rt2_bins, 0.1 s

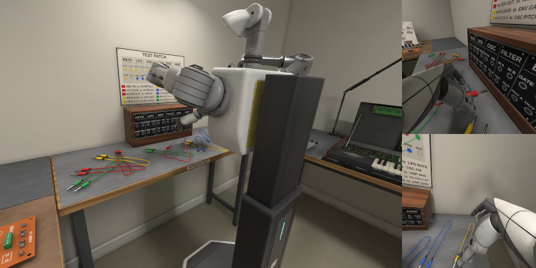R 504 -380 334, 12 23 -97, 88 -47 0, 73, tips 9 -10 133, 17 112 134, 7 47 80, -11 43 72. L 554 -48 102, 52 -6 -85, -12 -99 0, 0, tips 18 -40 121, 19 -62 123, 7 -48 68, -11 -46 60. Base. Camera -349 582 451, 71 -63 -32, -65 -76 6

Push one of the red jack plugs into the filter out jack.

0 128 128 128 128 128 128 74 128 128 128 128 128 128 128 128 128 128 128 128 136 126 124 128 128 134 255 128 128 128 128 128 128 128 128 128 128 128 128 128 128 128
